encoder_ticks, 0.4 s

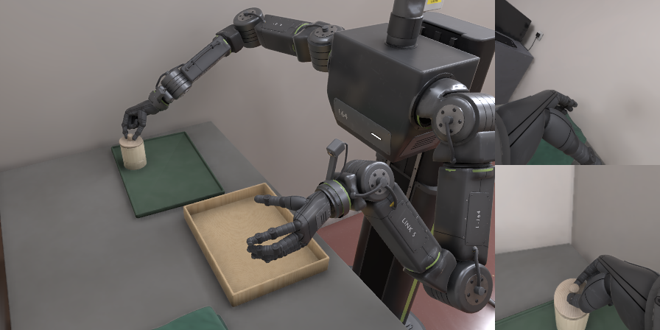R joints 71 84 -94 97 38 -26 109, 551 -471 106, 45 38 -81, 68 -73 4, 4, tips 13 29 104, 13 53 105, 5 38 53, -9 35 48, -18 35 43. L joints 12 28 -9 143 0 -73 115, 512 198 299, 80 -57 -19, -58 -82 5, 81, tips 13 10 103, 18 -89 104, 3 -89 105, -11 -90 102, -24 -88 86. Torso joints 715. Base. Camera 770 633 758, -40 -72 -57, -88 48 1
2858,2999,975,3150,2475,1751,3283,4,13,29,104,13,53,105,5,38,53,-9,35,48,-18,35,43,2187,2366,1943,3670,2048,1214,3361,81,13,10,103,18,-89,104,3,-89,105,-11,-90,102,-24,-88,86,715,0,0,2048

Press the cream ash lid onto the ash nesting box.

2836,2985,973,3132,2437,1767,3321,0,14,43,100,15,40,100,5,37,53,-9,35,47,-18,34,44,2190,2365,1941,3667,2047,1214,3360,81,13,10,103,18,-89,104,3,-89,105,-11,-90,102,-24,-88,86,715,0,0,2048
